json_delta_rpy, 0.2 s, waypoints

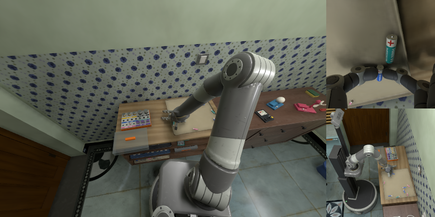R 542 85 863, 44 3 -90, 18 98 12, 7, tips 0 -17 157, 30 117 163, 0 13 160, -30 119 162. Base. Camera 16 162 1652, 62 4 -78, 7 -100 0

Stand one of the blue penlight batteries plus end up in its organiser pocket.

{"arm": {"position": {"x": 0.0, "y": -0.1, "z": 0.0}, "grip": 0.03, "thumb": {"thumb_x": 0.0, "thumb_y": 0.7, "thumb_z": -0.4}, "index": {"index_x": 0.0, "index_y": 2.5, "index_z": -2.2}, "middle": {"middle_x": 0.0, "middle_y": -1.3, "middle_z": -0.5}, "ring": {"ring_x": 0.0, "ring_y": -3.5, "ring_z": 2.2}}, "base": {"forward": 0.1, "left": 0.0, "turn_left": 0.0}}
